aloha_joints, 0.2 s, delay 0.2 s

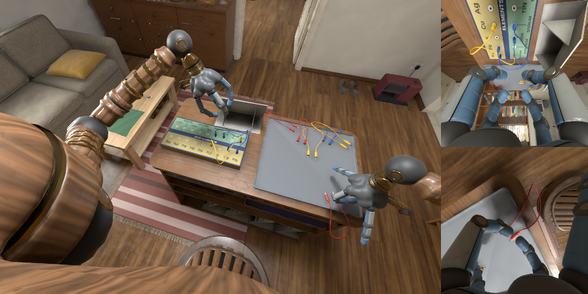R joints 81 78 -113 126 67 -79 -59, 479 -384 69, 0 0 -100, -31 95 0, 15, tips 0 -17 163, 146 0 157, 0 17 163, -144 0 159. L joints 58 58 -71 108 86 -94 -90, 645 196 251, 1 -51 -86, 71 61 -36, 51, tips 0 35 179, 35 0 179, 0 -35 179, -35 0 179. Torso joints 379. Base. Camera 103 22 811, 53 17 -83, 31 -95 0
[1.011, 1.019, -1.232, 1.891, 1.506, -1.649, -1.572, 0.26, 0.000, 0.035, 0.179, 0.035, 0.000, 0.179, 0.000, -0.035, 0.179, -0.035, 0.000, 0.179, 1.419, 1.362, -1.974, 2.194, 1.161, -1.375, -1.032, 0.07, 0.000, -0.017, 0.163, 0.146, 0.000, 0.157, 0.000, 0.017, 0.163, -0.144, 0.000, 0.159, 0.379, 0.000, 0.000, 0.000]

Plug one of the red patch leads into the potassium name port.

[1.011, 1.019, -1.232, 1.891, 1.507, -1.649, -1.572, 0.26, 0.000, 0.035, 0.179, 0.035, 0.000, 0.179, 0.000, -0.035, 0.179, -0.035, 0.000, 0.179, 1.413, 1.306, -2.053, 2.132, 1.071, -1.324, -1.061, 0.08, 0.000, -0.017, 0.163, 0.146, 0.000, 0.157, 0.000, 0.018, 0.162, -0.147, 0.000, 0.157, 0.379, 0.000, 0.000, 0.000]
